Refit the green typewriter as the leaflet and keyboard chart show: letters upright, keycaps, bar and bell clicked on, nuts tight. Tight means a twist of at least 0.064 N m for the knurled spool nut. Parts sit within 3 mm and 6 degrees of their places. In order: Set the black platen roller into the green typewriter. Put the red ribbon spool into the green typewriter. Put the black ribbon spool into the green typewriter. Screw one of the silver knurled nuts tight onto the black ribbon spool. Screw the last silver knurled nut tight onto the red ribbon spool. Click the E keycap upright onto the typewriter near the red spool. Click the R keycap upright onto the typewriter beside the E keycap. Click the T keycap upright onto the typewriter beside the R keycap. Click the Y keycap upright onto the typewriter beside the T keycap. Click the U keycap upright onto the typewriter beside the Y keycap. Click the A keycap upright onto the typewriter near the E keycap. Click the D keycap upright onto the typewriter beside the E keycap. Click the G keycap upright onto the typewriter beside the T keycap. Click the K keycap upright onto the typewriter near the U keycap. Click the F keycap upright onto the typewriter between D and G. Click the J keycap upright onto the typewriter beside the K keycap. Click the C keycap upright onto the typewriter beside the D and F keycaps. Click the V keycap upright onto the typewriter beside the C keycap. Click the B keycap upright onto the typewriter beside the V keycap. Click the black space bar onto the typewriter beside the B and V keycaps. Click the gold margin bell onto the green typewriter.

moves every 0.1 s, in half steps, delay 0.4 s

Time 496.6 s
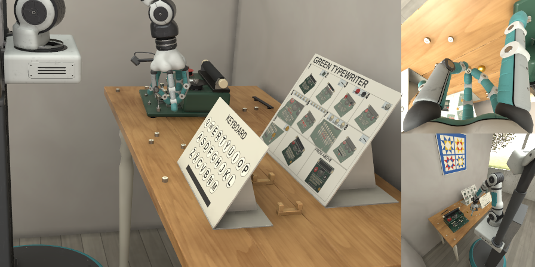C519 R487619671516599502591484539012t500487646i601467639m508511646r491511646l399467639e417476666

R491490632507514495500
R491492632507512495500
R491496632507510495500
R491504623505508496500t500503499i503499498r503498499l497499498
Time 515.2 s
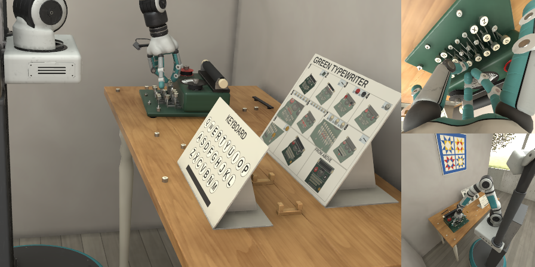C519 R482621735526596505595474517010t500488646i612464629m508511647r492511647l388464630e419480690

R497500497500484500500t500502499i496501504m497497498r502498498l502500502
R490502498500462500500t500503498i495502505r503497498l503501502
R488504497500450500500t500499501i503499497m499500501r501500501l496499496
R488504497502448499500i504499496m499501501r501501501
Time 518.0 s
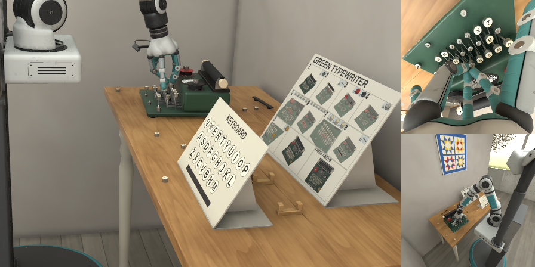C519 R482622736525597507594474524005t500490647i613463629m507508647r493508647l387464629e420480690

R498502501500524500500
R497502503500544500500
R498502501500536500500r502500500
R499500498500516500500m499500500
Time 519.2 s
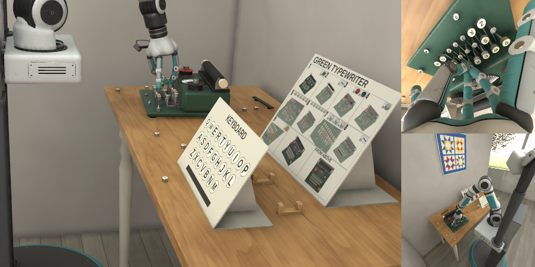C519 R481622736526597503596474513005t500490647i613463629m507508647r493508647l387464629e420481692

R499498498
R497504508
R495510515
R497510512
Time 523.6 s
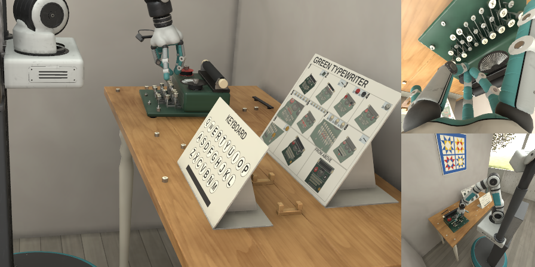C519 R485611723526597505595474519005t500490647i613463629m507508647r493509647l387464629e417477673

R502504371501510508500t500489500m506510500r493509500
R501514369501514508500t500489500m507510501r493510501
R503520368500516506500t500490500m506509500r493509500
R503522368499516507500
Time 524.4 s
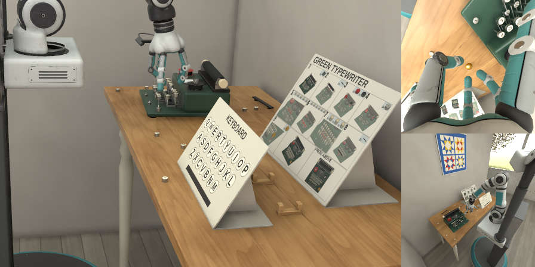C519 R486610682520598505598480506040t500471647i613463629m516522646r484522646l387464629e408473660

R503524368497516508500
R502524367498516510500
R503524368498516510500
R503524368497516508500
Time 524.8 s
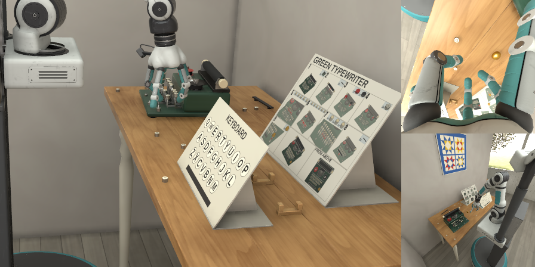C519 R487615654514599504599486494045t500470647i613463629m517524646r482525646l387464629e413474655

R503524368497514508500
R503524368497514508500
R503528368497516508500
R503534373497516508500
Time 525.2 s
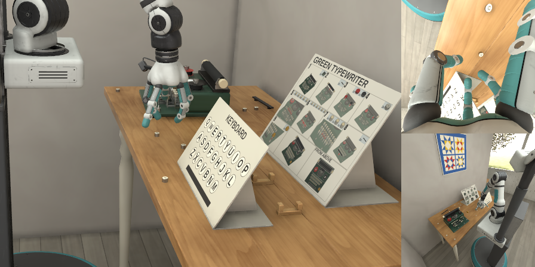C519 R487620626508600503598493483045t500470647i613463629m517524646r482525646l387464629e422477647

R502540386496512506500
R503542403497506503500
R502544432
R501540461498502501500
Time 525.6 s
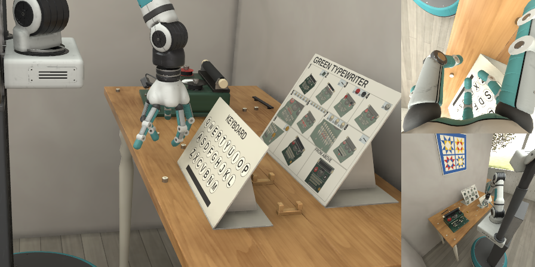C519 R488625602503600502596497474045t500470647i613463629m517524646r482525646l387464629e432483634

R499524483
hold
hold
hold
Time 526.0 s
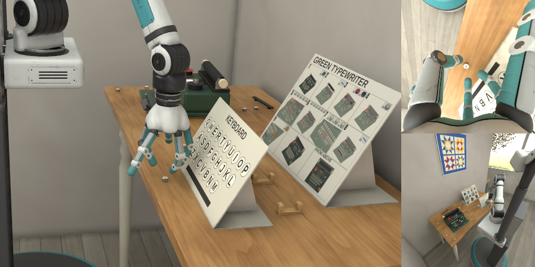C519 R488635580500600501595500468045t500470647i613463629m517524646r482525646l387464629e439492620

hold
R499500503
R497500503
R497498503
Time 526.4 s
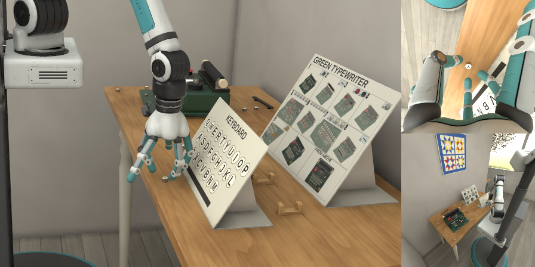C519 R488637579500600501595500468045t500470647i613463629m517524646r482525646l387464629e441494618

hold
hold
hold
R500512500t500504500m498498500r502498500
R501524497t500507500m496495500r504495500
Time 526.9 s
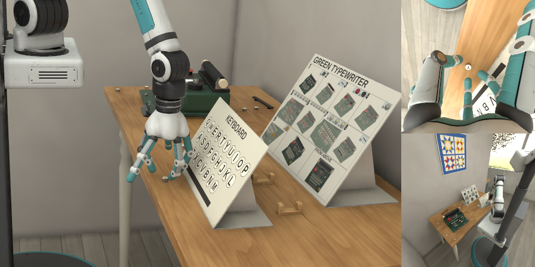C519 R488638579500600501595500468045t500470647i613463629m517524646r482525646l387464629e441494618

R501522497t500510500m495492500r506492500
R500512500t500511500m494491500r507491500
Rt500511500m493490500r507491500
Rt500505500m494491500r507491500
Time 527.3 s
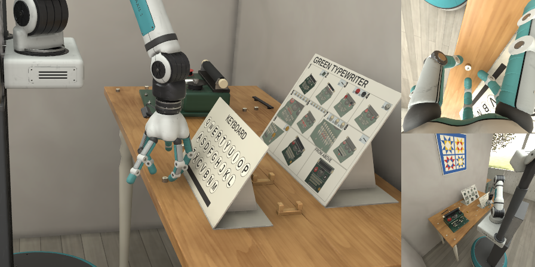C519 R488639579500600501595500468042t500472647i613463629m517523646r482524646l387464629e441494618

Rt500505500m497496500r503496500
Rt500502500r502498500
Rt500504498i499501501m498498498r501499498l502500502
Rt500504497i496502504m498497497r502497497l505501504
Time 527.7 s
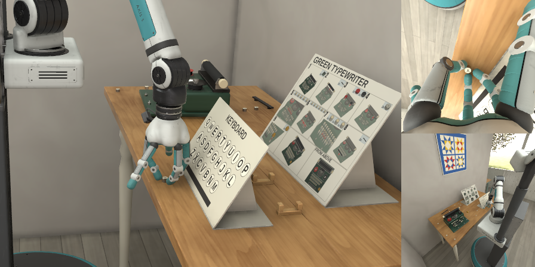C519 R488641579500600500595500468017t500485647i613463629m510514647r490514647l387464629e443496617

Rt500506497i494502505m497495497r503496497l506502505
Rt500505498i494502505m497496498l506502505
R499498503i495501504r502497499l506502505
R497480512500496500500i494502504l506502504
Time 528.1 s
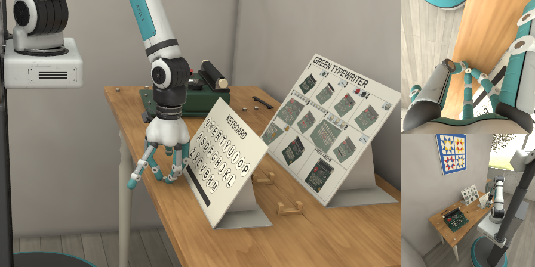C519 R488642579500600500595500468012t500486647i612464630m508511647r492512647l388464629e443496617

R493462529500490500500i494502504l506502504
R485462563500476500500l506502504
R481474595500460500500i496501503m498496498
R478488613500452500500
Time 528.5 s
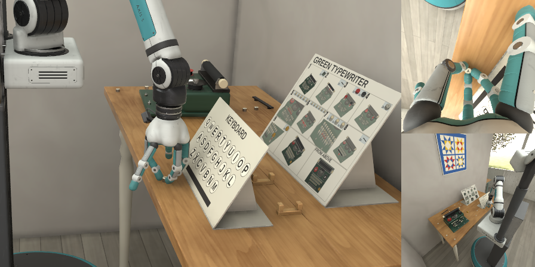C519 R488641579500600501595500468011t500487647i606466635m508511647r492512646l395466636e443496617

R476500614500452500500
R478512598500458500500
R483522579500468500500
R490528548502482499500
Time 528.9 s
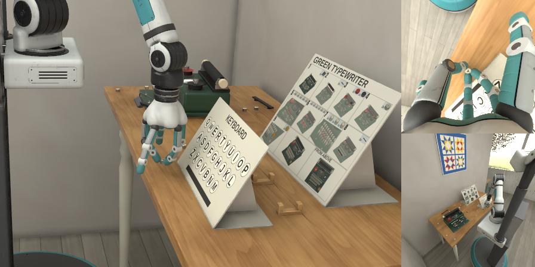C519 R485635594500600500599500490011t500487647i600468639m508511647r492511647l401468640e439489625

R493530520502492499500
R498518505
R498506501
hold
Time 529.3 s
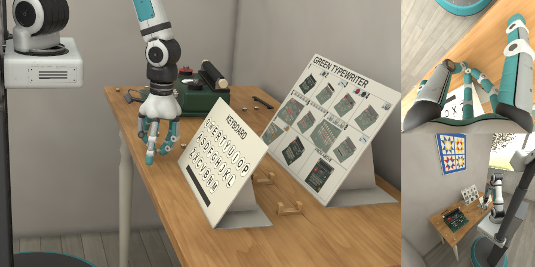C519 R482638614500600499598500518011t500487647i598468641m508511647r492511647l402468640e438485635

hold
R500500500500502500500t500502499m499498499r502498499
Rt500499500m500499500r500499500
R500500500500504500500m500501500r500501500
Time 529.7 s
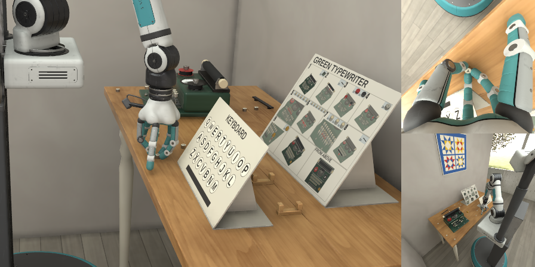C519 R481641615500600500598500520011t500487647i598468641m508511647r492511647l402468640e441487634

Rt500499500m501501500r499501500
R497500499500504500500t500499500r499502500
R497500499500508500500m501502500r499502500
R498500501500534500500t500494500i501500499m503505500r496505500l499500499
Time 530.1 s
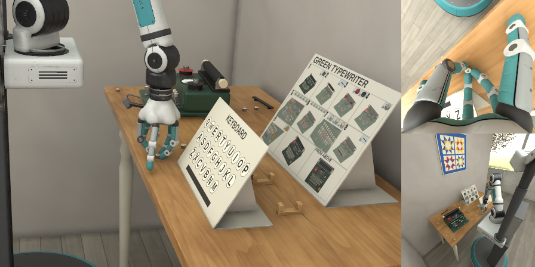C519 R481641615500600500598500518012t500486647i598468641m508511647r492511647l402468640e441487635

R500500500500560500500t500491500i507498495m505507500r496505500l492497495
R500500500500572500500t500491500i511497492l490497493
R497500499500570500500t500493500i511496491m502503500l490497492
R497498499500544500500i508497493l493498494
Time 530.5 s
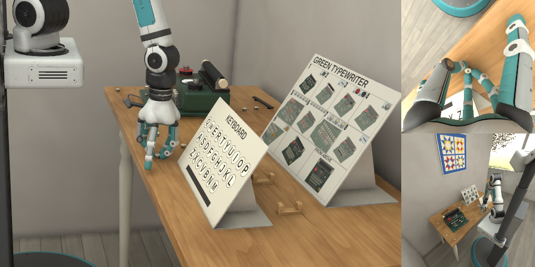C519 R481641615500600500599500512015t500485647i598468641m509512647r491513647l402468640e441487634

R498498501500516500500t500499500i505498495l494498495
R500500500t500502499i503499498m499499499r501499499
Rt500505498i497501503m498497498r502497498l503501503
R499500498499502498500t500502500i501500499m499498500r501499500l500500499
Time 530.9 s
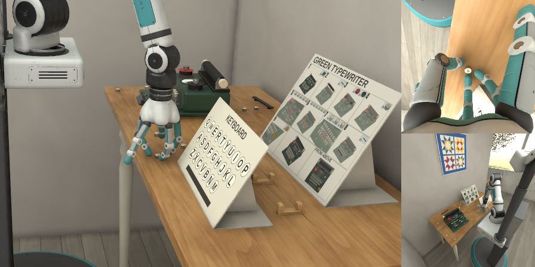C519 R481642615500600500594500467029t500476646i607465634m513518646r488517646l393466634e441487634

R499500498499514498500t500504501i501500499m498496501r502497501
R500500500502524499500t500506501m496494501r504495501
R500500500502518499500t500509501m496495501r502497501
Rt500504500r503496500
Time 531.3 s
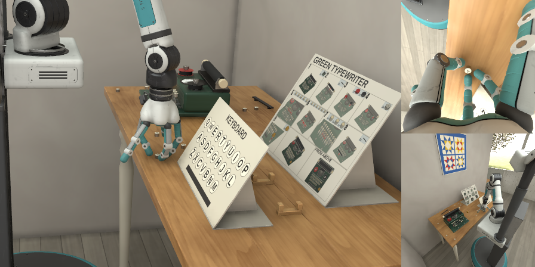C519 R481642615500600500592500460025t500478645i611464631m512516645r488516645l389464631e441487634

Rt500505500m497497500r503496500
Rt500502499m499498499r501498499
Rt500505498i496501504m498497498r502498498l501500502
Rt500504497i494502505m498497497l503501503
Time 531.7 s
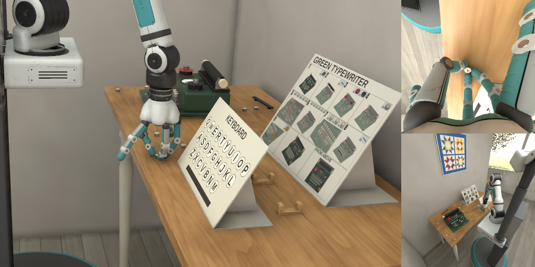C519 R482641615501600500586500449014t500485647i612464629m509511647r491513647l388464629e441487634

R497498503t500505498i494502505m497496498r503496498l505501504
R498480510i494502505l506502505
R499458524500498500500i494502505r502496498l506502505
R500448556499492498500
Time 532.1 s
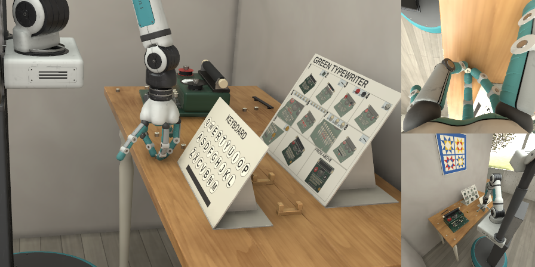C519 R482642615501600500586500449011t500486647i611464631m508510647r492512646l387464629e441487634

R499452590500486496500l506502504
R498460609501482493500l506502504
R499466616501478493500
R500472619503476492500t500505497l504501503
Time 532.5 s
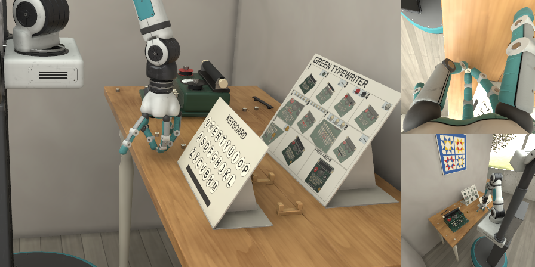C519 R482636619501600500587499450011t500486647i604466637m508510647r492511647l394466635e438485637

R501478621502476490500
R501480621502476490500
R499480622501476493500
R501480621501474491500
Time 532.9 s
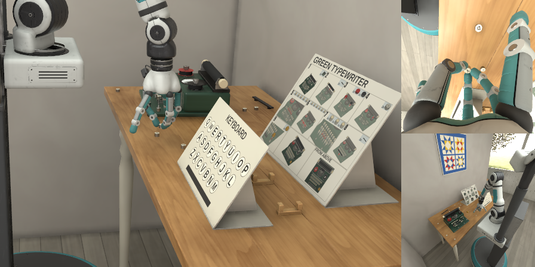C519 R482628643505600500593495463011t500486647i601467639m507510647r492511646l400468639e428478649

R501480621502474490500
R501480621502476490500
R501480621501476491500
R501482621499476492500
